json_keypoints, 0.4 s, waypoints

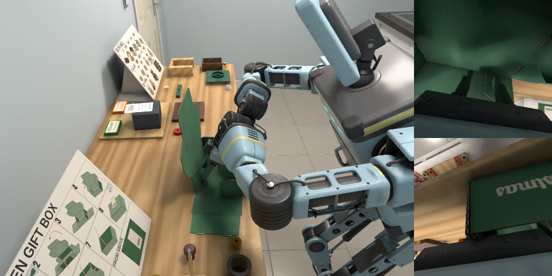R 476 -160 22, 48 -6 -88, 13 99 0, 10. L 548 -27 36, 48 -6 -88, 13 99 0, 44. Base. Camera 521 814 729, 2 -83 -56, -100 1 -4
{"right": {"points": [418.5, -152.8, 126.6, 474.1, -175.2, 21.6, 477.9, -145.4, 21.6]}, "left": {"points": [490.6, -19.4, 141.1, 552.1, 4.8, 36.0, 543.6, -58.8, 36.0]}, "base": [0.0, 0.0, 0.000]}

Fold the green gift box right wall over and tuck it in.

{"right": {"points": [420.4, -152.3, 100.1, 478.5, -173.5, -3.7, 481.8, -145.4, -3.7]}, "left": {"points": [493.5, -19.1, 139.5, 554.8, 5.1, 34.2, 546.2, -58.6, 34.2]}}
